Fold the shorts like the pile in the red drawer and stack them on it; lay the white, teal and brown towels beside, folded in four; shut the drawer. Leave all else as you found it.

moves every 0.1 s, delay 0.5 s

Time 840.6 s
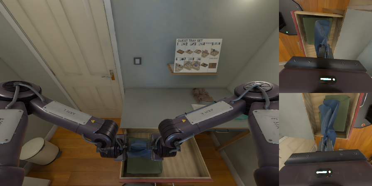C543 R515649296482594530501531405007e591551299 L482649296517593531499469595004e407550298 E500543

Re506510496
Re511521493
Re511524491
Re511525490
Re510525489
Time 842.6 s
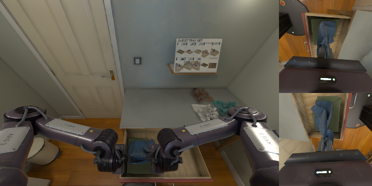C543 R515654284483595526502527404007e596574293 L482654284517595526499473596004e401572291 E500543

R500507486 L500507487499500500500
R500507486499500500500 L500508486
R500507487e498504499 L500507487499500500500e498509494
R500507486499500500500e498504499 L500507487
R499506486e498506498 L499507487499500500500
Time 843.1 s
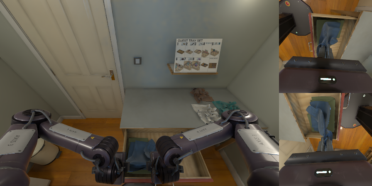C543 R515657276483596524502524403007e593578293 L482657275517596524499476597004e403576291 E500543

R499506487499500500500e498506497 L499507486
R500507487499500500500e499506497 L500507486499500500500
R500507486499500500500e501509495 L500507487
R500505489e503509493 L500505490499500500500
hold
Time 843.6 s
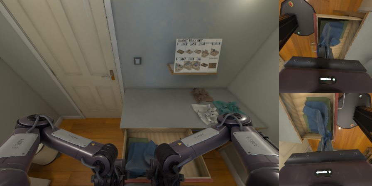C543 R515662269483596522502522403007e592582292 L482661269517596522499478597004e403581288 E500543

hold
hold
hold
hold
hold
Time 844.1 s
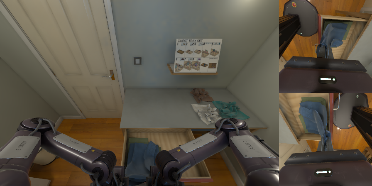C543 R515665263483596520502521402007e591588289 L481665263517596521499479598004e403584287 E500543

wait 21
R500491509 L501490508
R500482519 L501481518501500500500
R501479522e502480510 L500479523
R501480522501501500500e500472515 L500479523
R500480522e500468514 L500478522501500501500e502479512
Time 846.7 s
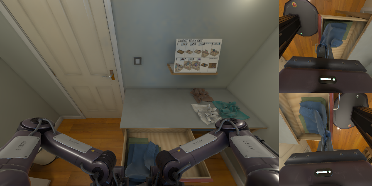C543 R515665263483596520502521402007e591588289 L481665263517596521499479598004e403584286 E500543

R500479522501500500500e501466512 L500478521e503471514
R501479521e504470508 L501479521501500500500e501467512
R501480521501500500500e507475503 L501479521501500500500e499465509
R500479522e506471503 L501478521501500500500e497470504
R500479522501500500500e505470502 L501478522501500500500e495476500
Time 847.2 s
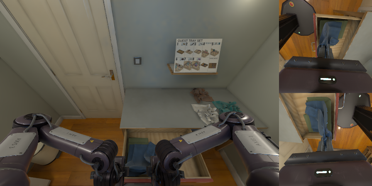C543 R515657273483596521501522402007e592579293 L481656272517596521499479598004e402578289 E500543

R500480522e507477498 L500478522501500500500e496472500
R500480522501500500500 L500478522501500500500e496472498
R501480521502500500500 L502479520502500500500e497479499
R503481520503500500500 L504479519503500500500
R504482520503500500500 L505479520503500500500e500482499
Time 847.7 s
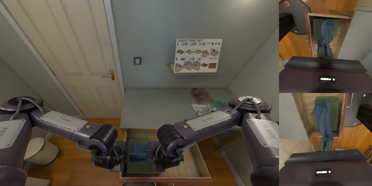C543 R515646285482596522501523403007e593563297 L482645285517596523499477597004e403562294 E500543

R504482520503500500500 L504479520503500500500e502477499
R503481520503500500500 L504479520503500500500e503479499
R503482519503500500500e505484496 L504479520503500500500e501485498
R503482520503500500500e504480495 L503479520503500500500
R502481520503500500500e504483495 L503479520503500500500
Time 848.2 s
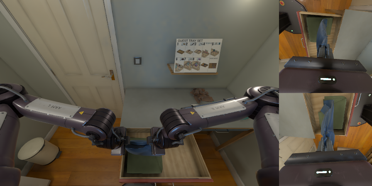C543 R516635298482595525501526403007e597553296 L482633297517595526499474597004e401549294 E500543

R502481519503500500500e504489496 L503479519503500500500e501487498
R503481519503500500500e504492496 L503478518503500500500e502479496
R504479514504500500500e503491496 L503477514504500500500e503479495
R503477509505501500500e504488495 L503474509506500500500
R503475507506500500500e502484494 L503472506506500500500
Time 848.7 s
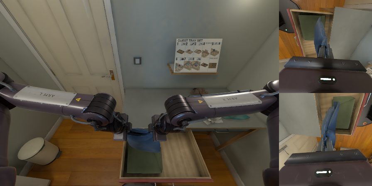C543 R518625310482594530501531405007e601544293 L484621309517594531499469595004e402539293 E500543

R502477506506500500500e501481493 L503475505505500500500e503484495
R501486503e500487496 L501485503504500500500e502488496
R500495500 L500494501
hold
hold
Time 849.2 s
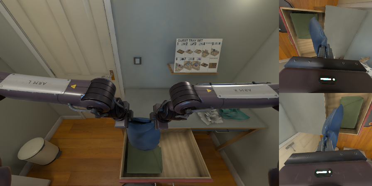C543 R519614319482591536501537407007e603538290 L486609319517591538499462593004e403529291 E500543

hold
R500499498501500499500
L500499496500500500500
hold
L499499498
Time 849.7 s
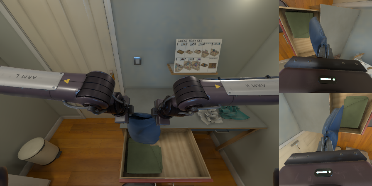C543 R520608322482589541500542409007e604533288 L487602321517589542499457590004e404524290 E500543

hold
hold
hold
hold
hold
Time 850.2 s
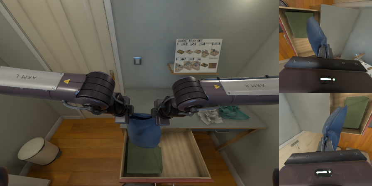C543 R520609322483589541501542409007e603532288 L487602321517589542499458591004e404524290 E500543

hold
hold
hold
hold
hold
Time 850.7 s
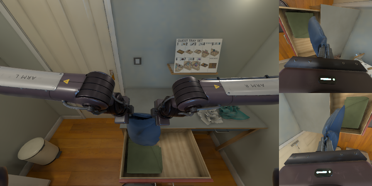C543 R520609322483589541501542409007e603532288 L487602321517589542499458591004e404524289 E500543

hold
hold
hold
hold
hold
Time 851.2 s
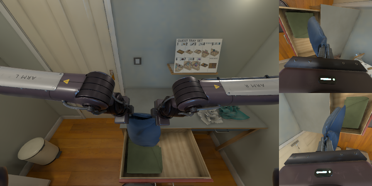C543 R520609322483589541501542409007e603532288 L487602321517589542499458591004e404524289 E500543

hold
hold
hold
hold
hold
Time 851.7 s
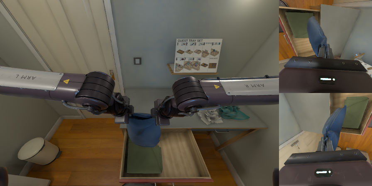C543 R520609322483589541501542409007e603532288 L487602321517589542499458591004e404524289 E500543

hold
hold
hold
hold
hold
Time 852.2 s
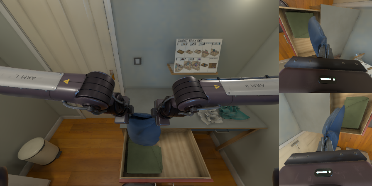C543 R520609322483589541501542409007e603532288 L487602321517589542499458591004e404524289 E500543

hold
hold
hold
hold
hold
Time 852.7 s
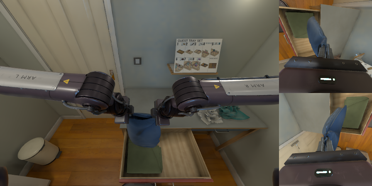C543 R520609322483589541501542409007e603532288 L487602321517589542499458591004e404524289 E500543

hold
hold
hold
hold
hold
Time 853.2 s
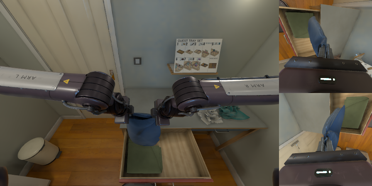C543 R520609322483589541501542409007e603532288 L487602321517589542499458591004e404524289 E500543

hold
hold
hold
hold
hold
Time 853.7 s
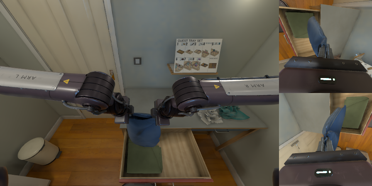C543 R520609322483589541501542409007e603532288 L487602321517589542499458591004e404524289 E500543

hold
hold
hold
hold
hold
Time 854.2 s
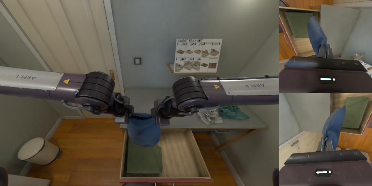C543 R520609322483589541501542409007e603532288 L487602321517589542499458591004e404524289 E500543

hold
hold
hold
hold
hold
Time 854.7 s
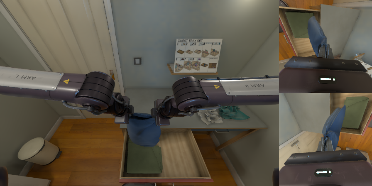C543 R520609322483589541501542409007e603532288 L487602321517589542499458591004e404524289 E500543

hold
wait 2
R499503497500500500500 L499504498
R499508496 L499509497
R499510497 L499511497
R499510497500500500500 L499510497499500500500
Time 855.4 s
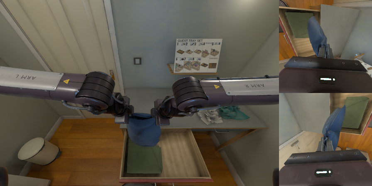C543 R520609322483589541501542409007e603532288 L487602321517589542499458591004e404524289 E500543

R498510497 L499510497
R498509496 L498510497
R499509496499500500500 L498510497
R499510496 L498510497
R498510497 L499510497
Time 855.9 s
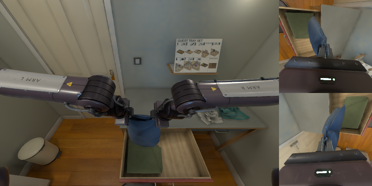C543 R519612321482589541501542409007e603534289 L486606320517589542499458591004e404526290 E500543

R498509496 L499510497499500500500
R499509495500500500500 L499510496
R500509493499500500500 L500509494
R500508492 L500508492499500500500e503503502
R500508492499500500500 L500508492e500502501
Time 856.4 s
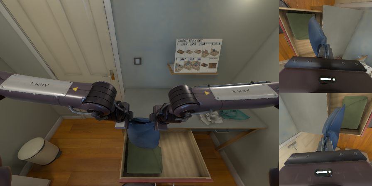C543 R519618320482590540501541409007e602537291 L486612319517590541499459591004e404530292 E500543

R500509492 L500509492499500500500e501504502
R500509493499500500500 L500509492
R500509493 L500509492499500500500
R500509492499500500500 L500509492
R500508490499500500500 L500509490499500500500
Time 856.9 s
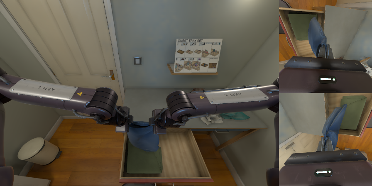C543 R518623317482590539501540408007e601540292 L485618317517590539499460592004e404532293 E500543

R500509488498500500500e499502501 L500509488498500500500
R500510487 L500509488498500499500
R500509488499500500500 L500510488498500499500
R499509488498500500500 L500510487498500500500
R500510488498500500500 L500509487
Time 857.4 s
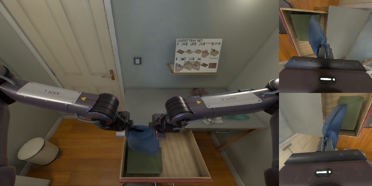C543 R518629314482591537501538407007e601543293 L486623314517591538499462592004e405535294 E500543

R500510487498500500500 L500510488499500500500
R500509487 L500510488498500500500
R500509487498500500500 L500509487498500500500
R500509488 L500510487498500500500
R500509488499500500500 L500510488498500500500e505503503
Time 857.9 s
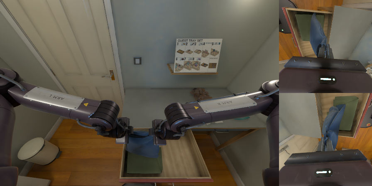C543 R518634308482592534501534406007e600546294 L486629308517592534499466594004e406539296 E500543

R500510488498500500500 L500510488e505503503
R500509488498500500500 L500509487499500500500e502507502
R500509487498500500500 L500509487498500500500
R500509487 L500510487498500500500
R500510488499500500500 L500510488498500500500
